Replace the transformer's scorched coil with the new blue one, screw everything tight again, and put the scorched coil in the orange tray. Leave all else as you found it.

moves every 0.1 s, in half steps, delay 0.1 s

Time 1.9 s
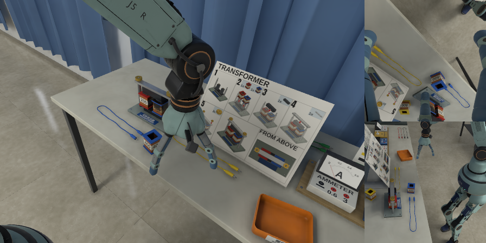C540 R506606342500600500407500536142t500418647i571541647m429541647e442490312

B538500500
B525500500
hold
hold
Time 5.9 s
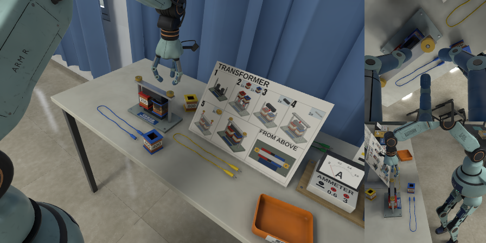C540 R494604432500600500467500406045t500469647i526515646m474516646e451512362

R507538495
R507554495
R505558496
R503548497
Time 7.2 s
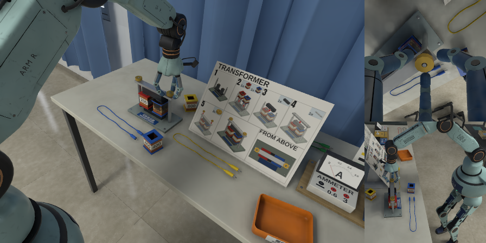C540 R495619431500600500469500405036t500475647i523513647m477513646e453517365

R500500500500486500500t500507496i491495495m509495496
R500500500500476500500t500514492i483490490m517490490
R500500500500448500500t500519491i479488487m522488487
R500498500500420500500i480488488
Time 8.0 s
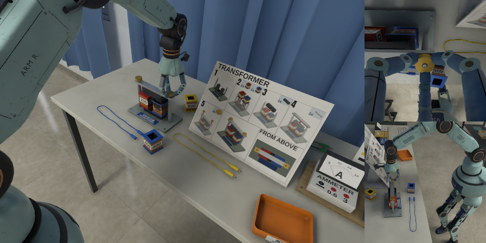C540 R495619431500600500548500412023t500480645i516510645m482510645e453517365

R499498498499388498500
R499498498499388498500
R499498498500386500500
R501498497500386500500
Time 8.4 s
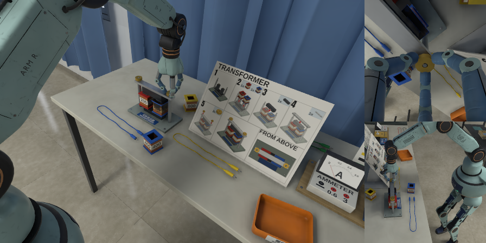C540 R495619431500600500598500478023t500480645i517509645m483510645e453517365

R501498497500386500500
R501498497500388500500
R501498497502388499500
R501498497502388499500
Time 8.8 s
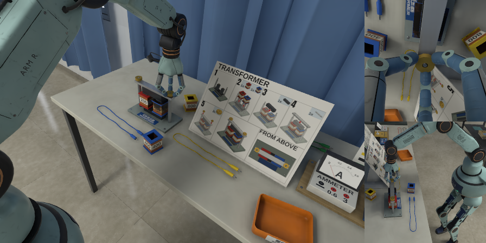C540 R495619431500600500580500559023t500480645i517509645m483510645e453517365

R501498497499386498500
R502498499499388498500m519487488
R502498499499388498500
R502498499502386499500
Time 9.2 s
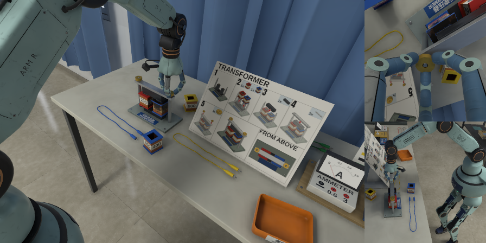C540 R495619431500600500509500600023t500481645i517510645m483511645e453517365

R502498499502386499500
R502498499499388498500
R502498499499386498500
R502498499502386499500
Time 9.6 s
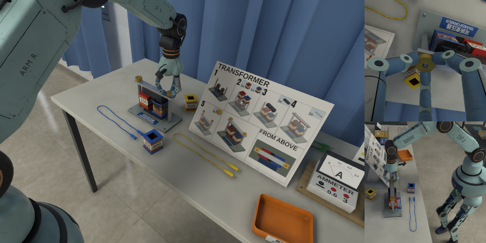C540 R495619431500600500431500573023t500481645i517510645m483510645e453517365

R502498499502386499500
R502498499501386497500
R500498500499386498500
R500498500499392498500
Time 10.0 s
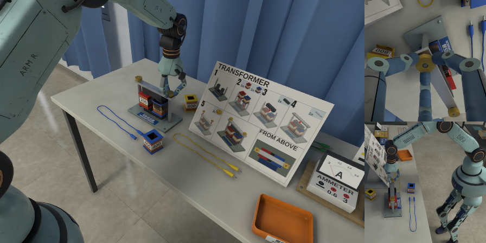C540 R495619431500600500400500496023t500481645i516510645m482510645e453517365

R500498500500408500500
R500498500502428499500
R500498500502460499500
R500498500500486500500i481487488
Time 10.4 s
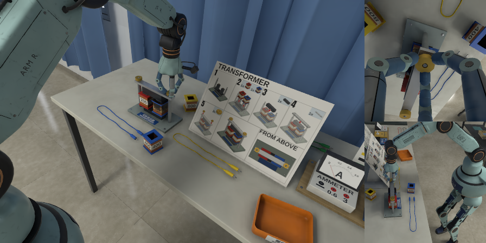C540 R495619431500600500426500433023t500481645i516510645m482510645e453517365

hold
hold
hold
hold
hold
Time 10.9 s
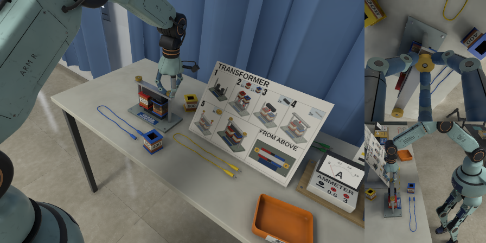C540 R495619431500600500430500429023t500480645i516510645m482510645e453517365

hold
R500496500500506500500t500508497i490493495m511493495
R500496500500518500500t500501500i499500500m501500500
R500498500500546500500t500498500i502501500m498501500
R500498500501576502500t500496500i503502500m496501500
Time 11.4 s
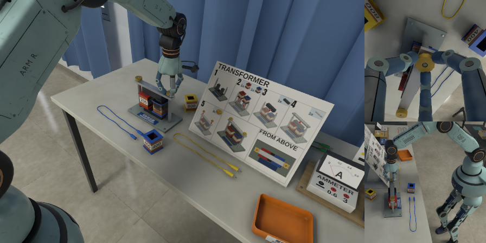C540 R495618431500600500419500442027t500479646i518510646m482512646e453517365

R499500498501600502500t500493500i506504500m494502500
R499500498498612501500t500493500i507505500m493503500
R500500500498618501500i505503501m496502501
R501502502500618500500
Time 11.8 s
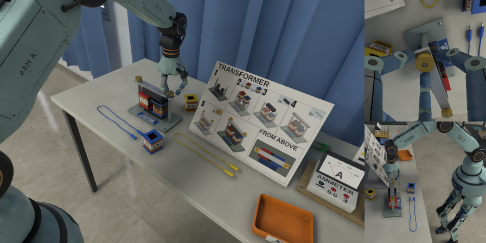C540 R495618431500600500400500507040t500472646i524514646m476514646e453516365

R500502500500620500500
R500500500501618502500
R500500500501618502500t500500501
R500500500499620503500
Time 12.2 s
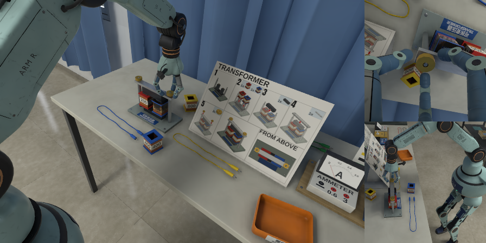C540 R495618431500600500443500582042t500471646i526514647m475514646e453516365

R500500500499620503500
R500500500500618500500m500501500
R500500500500618500500
R500500500501620502500
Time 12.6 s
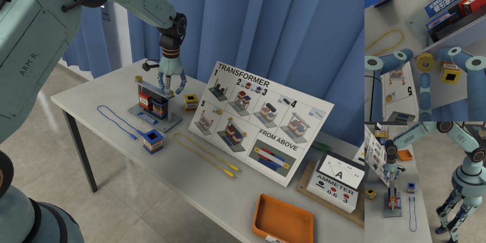C540 R495618431500600500539500592043t500471647i526514647m475515647e453517365

R500500500499618503500
R500500500498618501500
R500500500500620500500
R500500500500618500500
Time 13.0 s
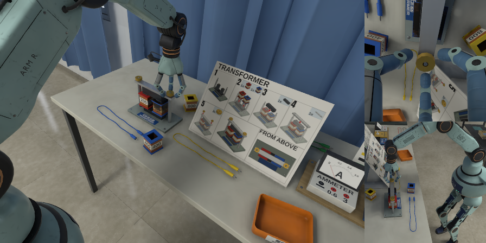C540 R495619431500600500593500537043t500471647i526514647m475515647e453517365

R500500500501618502500
R500500500500620500500
R500498500500618500500
R500500500500618500500
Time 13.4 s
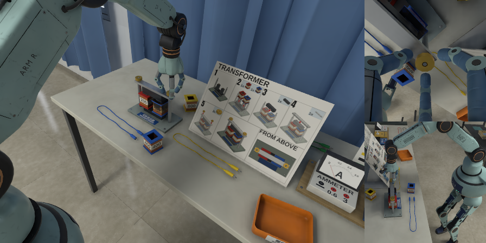C540 R495618431500600500587500451043t500471647i526514647m475515647e453517365

R500500500501618502500
R500500500501614502500
R500500500498598501500
R500500500498572501500
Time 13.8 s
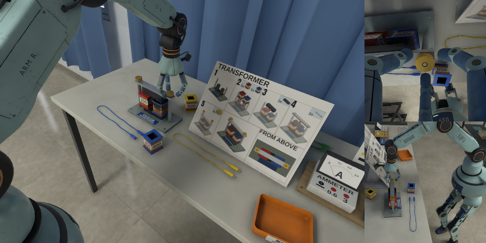C540 R495618431500600500520500402043t500471647i526514647m475515647e453517365

R500500500500540500500
R500500500500514500500
hold
R500500500
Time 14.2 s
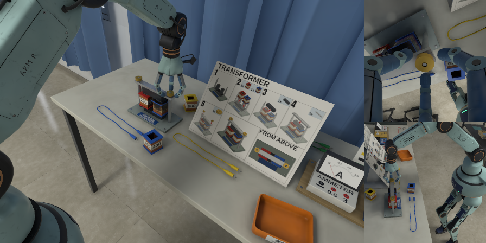C540 R495618431500600500494500400043t500471647i526514647m475515647e453517365

Rt500507500i495497500m505497500
R500500500502496499500t500503499i498499499m502499499
R500502500502490499500t500508497i491495497m509495497
R500500500500484500500t500505500i496498500m504497500
R500500500500476500500t500503501m502498501
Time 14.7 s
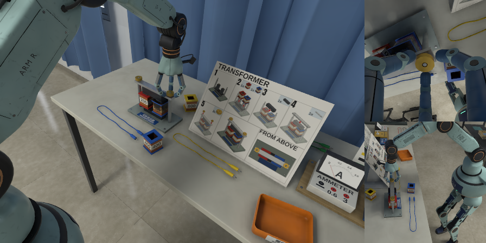C540 R495619431500600501499501400030t500477645i520511645m480512645e453517365

R500500500499450498500t500497501i498499501m498501501
R499500498499424498500t500496500i497498501m497501501
R500500500500402500500t500506498i495498498m505497498
R500500500500390500500t500514495i488493493m513492494
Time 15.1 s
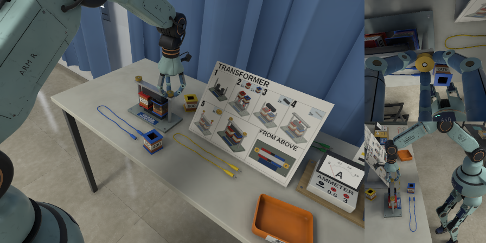C540 R495619431500600500534500406030t500476647i518511647m479512646e453516365

R498500501500384500500t500518493i482489489m520489490
R497500499500382500500t500517492i483488489m518490490
R499500498500384500500t500515493
R499498498501384497500
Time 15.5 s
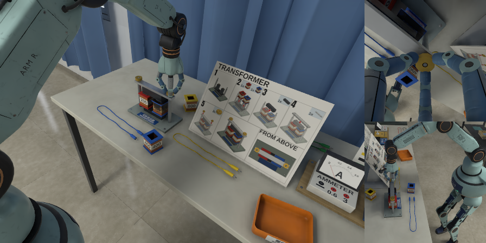C540 R495619431500600500593500464023t500480646i516511646m483510645e453517365

R499498498501384497500
R499500498500382500500
R500500500500382500500
R500498500499382498500
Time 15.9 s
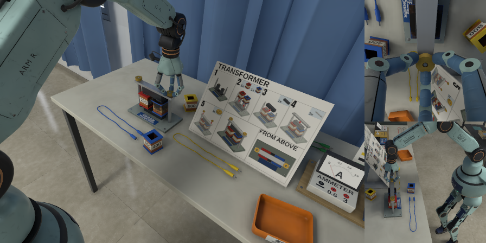C540 R495619431500600500587500549023t500481646i516511646m483510645e453516365

R499498498499382498500
R499500498500384500500
R502500499500382500500
R500498500499382498500
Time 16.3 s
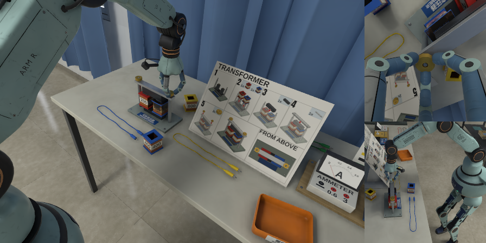C540 R495619431500600500518500598023t500481646i516511646m483510645e453517365

R500498500501384497500
R500500500502382499500
R501498497500382500500
R502498499499382498500
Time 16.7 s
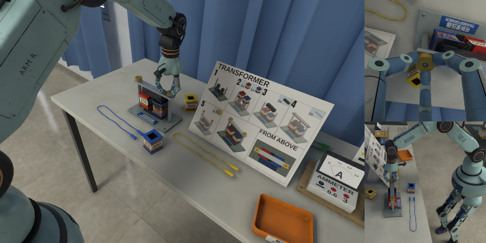C540 R495618431500600500427500569023t500480646i516511645m483510645e453517365

R500500500499382498500
R500498500500382500500
R500498500500382500500
R500500500502386499500
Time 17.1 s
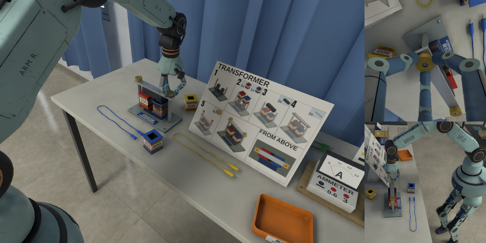C540 R495618431500600500401500487023t500480646i516511645m483510645e453517365

R500500500502404499500
R500498500500428500500
R500500500500458500500t500515493i484488491m518491490
Rt500513494i487489493m516493492
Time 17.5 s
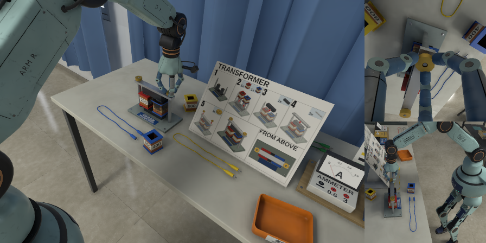C540 R495618431500600500429500430023t500480646i516511645m483510645e453517365

Rt500510495i490491494m512494494
Ri490491494
hold
hold
hold
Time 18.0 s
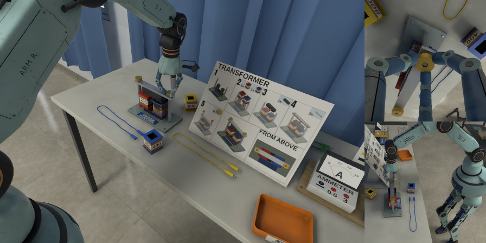C540 R495618431500600500430500428024t500480646i517510646m483511645e453517365

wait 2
R500502500500506500500t500506498i494496497m506496497
R500502500500518500500t500501500i499500500m501500500
R501500497500546500500t500498500i502501500m498501500
R501500497500576500500t500496500i503502500m496502500
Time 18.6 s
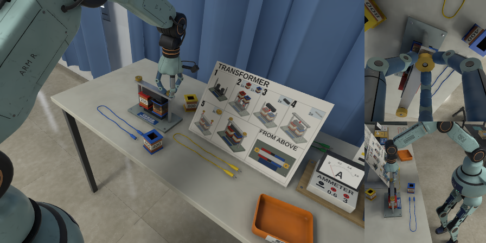C540 R495618431500600500419500442027t500478646i518511646m482512646e453516365

R500502500500600500500t500493500i507504500m494503500
R501500502500612500500t500493500m493502500
R500500500499618503500m495501501
R500500500499618503500
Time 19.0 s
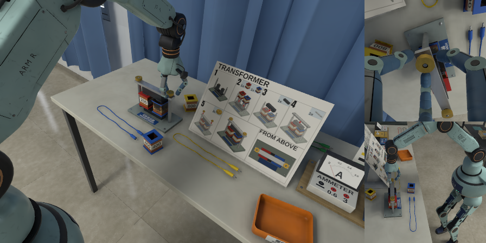C540 R495618431501600500400500507040t500471646i524514646m476514646e453516365

R500500500500618500500
R500500500500618500500
R500500500501620502500
R500500500501620502500
